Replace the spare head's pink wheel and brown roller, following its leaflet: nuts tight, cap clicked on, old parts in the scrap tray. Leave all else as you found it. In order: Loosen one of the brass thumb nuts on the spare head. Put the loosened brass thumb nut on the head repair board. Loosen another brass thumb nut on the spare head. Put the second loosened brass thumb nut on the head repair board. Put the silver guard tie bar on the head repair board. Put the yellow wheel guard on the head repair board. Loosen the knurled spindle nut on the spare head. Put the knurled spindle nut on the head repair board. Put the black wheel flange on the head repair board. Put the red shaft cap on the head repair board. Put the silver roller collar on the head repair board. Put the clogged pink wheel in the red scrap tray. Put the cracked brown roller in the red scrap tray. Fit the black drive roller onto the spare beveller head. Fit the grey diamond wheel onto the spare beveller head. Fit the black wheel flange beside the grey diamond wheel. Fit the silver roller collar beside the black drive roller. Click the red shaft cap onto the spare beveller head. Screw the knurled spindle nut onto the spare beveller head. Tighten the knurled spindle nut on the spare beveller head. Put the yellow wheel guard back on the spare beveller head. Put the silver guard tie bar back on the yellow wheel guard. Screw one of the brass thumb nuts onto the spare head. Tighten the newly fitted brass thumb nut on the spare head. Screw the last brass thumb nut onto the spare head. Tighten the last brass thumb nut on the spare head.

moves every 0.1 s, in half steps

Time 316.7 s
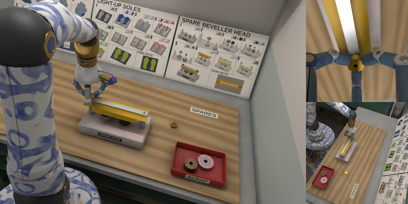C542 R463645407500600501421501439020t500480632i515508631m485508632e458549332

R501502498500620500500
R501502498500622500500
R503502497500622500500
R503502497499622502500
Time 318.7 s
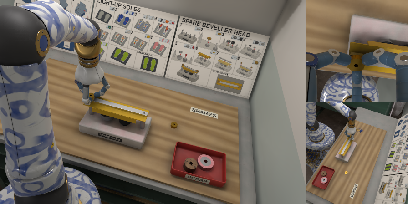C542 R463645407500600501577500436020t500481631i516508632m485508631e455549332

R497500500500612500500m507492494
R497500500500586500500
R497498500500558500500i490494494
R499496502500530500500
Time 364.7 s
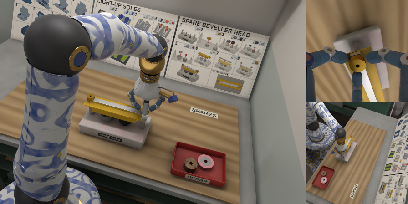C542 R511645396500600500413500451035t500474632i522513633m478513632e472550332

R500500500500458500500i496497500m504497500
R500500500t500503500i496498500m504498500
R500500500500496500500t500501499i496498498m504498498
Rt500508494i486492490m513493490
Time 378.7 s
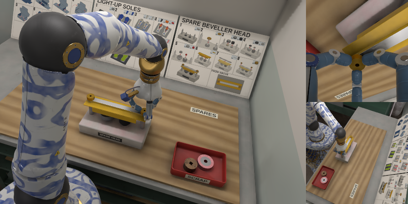C542 R511645396500600500489500599020t500482631i516508631m485509631e469550334

R502498501500620500500
R502498501500620500500
R502500501500620500500
R502500501500622500500
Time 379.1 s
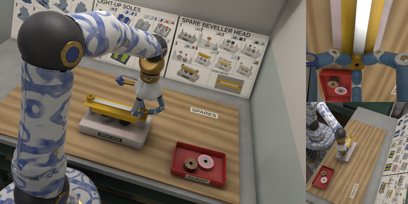C542 R511645396500600500569500572020t500481631i516508631m485508631e469551334

R502500501500622500500
R502500501500620500500t500507496i489496493
R502500501500620500500
R502500501500620500500
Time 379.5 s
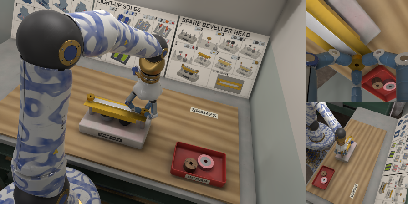C542 R511645396500600500600500492020t500481631i516508631m484508631e468551335

R502498501500622500500
R502498501500622500500
R502500501500620500500
R502500501500618500500m511496493
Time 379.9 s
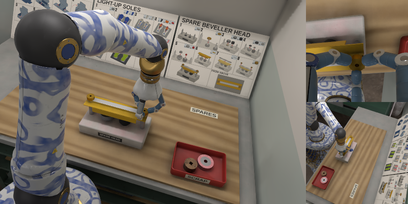C542 R511645396499600500558500418020t500482631i515509631m484508631e467551336

R502500501500616500500
R502498501498600499500t500503498i495497497m506497497
R503498500498572499500t500499500i500499500m500499500
Ri501500500m499500500
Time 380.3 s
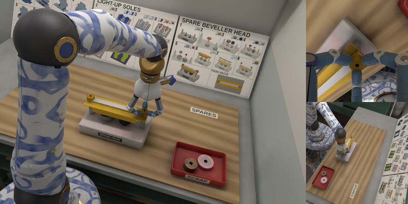C542 R511645396500600499498499400022t500481632i516509632m483509632e466551336

R502500501500492500500t500498500i501501500m499500500
R502500501500450500500t500498500i502501500m498501500
R500500500500414500500t500497500i502502500
R501500498502392501500t500496500i504503500m496503500
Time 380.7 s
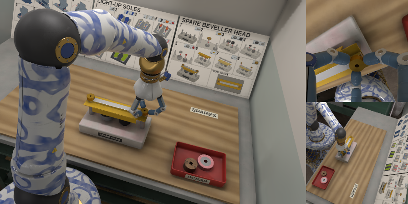C542 R511645396500600499531499405026t500479632i518510632m481510632e466551336

R500500500502382501500t500496501m497503500
R500498500500380500500i503502501
R500498500501380498500
R500500500500380500500
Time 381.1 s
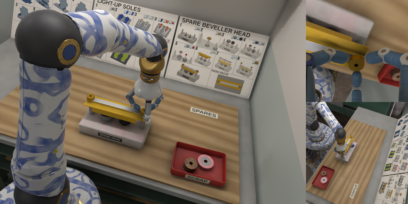C542 R511645396500600500596500472034t500475632i521513632m478512632e467551335

R500500500500380500500i501500500
R500500500500380500500
R500500500500380500500
R500500500500378500500
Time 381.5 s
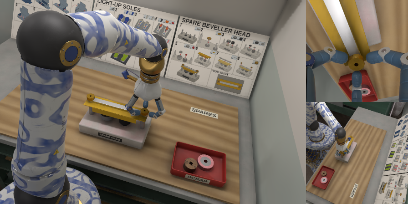C542 R511645396500600500582500557035t500475633i522513632m478513632e468551335

R500500500500378500500
R500500500500380500500
R500500500500380500500
R500500500500380500500
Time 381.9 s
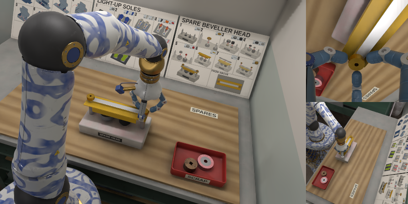C542 R511645396500600500508500600035t500475633i522513632m478513632e469550334

R501498498500380500500
R500498500500380500500
R500500500500380500500
R500500500498380499500
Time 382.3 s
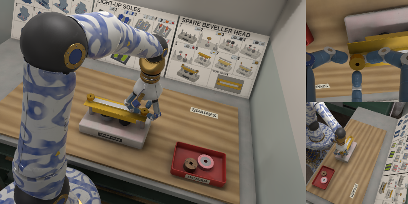C542 R511645396500600500429500570035t500475633i522513632m478513632e470550333

R500500500500380500500
R500500500500380500500
R500500500500380500500
R500498500500380500500
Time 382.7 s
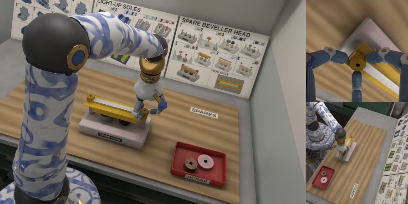C542 R511645396500600500401500490035t500475633i522513632m478513632e471551333

R500498500500384500500
R500500500500402500500t500505500i496498500m504498500
R500500500500430500500
R500500500500458500500i496498500m504498500
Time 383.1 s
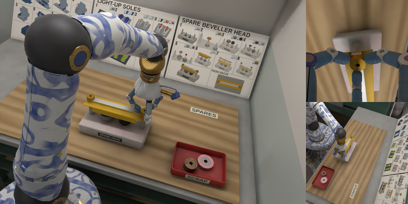C542 R511645396500600500426499433028t500479633i519511632m481511632e472551333

R500500500501482498500t500503500i496498500m504498500
Rt500501499i497498498m504498498
Rt500509494i487492491m514492491
Rt500516489i478487481m522487481
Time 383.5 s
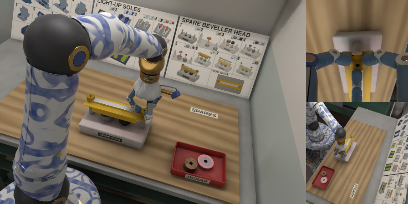C542 R511645396500600500429500430021t500482631i516509631m484509632e471551332

R501498498500512500500t500515490
R501498498500530500500t500513491i480489483m520489483
R500498500500556500500t500512492i481490485m519490485
R500498500500584500500t500510493i483491487m517491487
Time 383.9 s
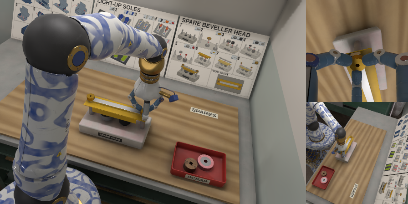C542 R511645396500600500415500447020t500483631i516509631m484509631e471550332

R500498500500604500500t500509495i485492489m515492489
R500498500500612500500t500508495i486493490m514493490
R500498500500612500500t500507496i487493491m513493491
R502498501502612501500t500506496i488494492m512494492
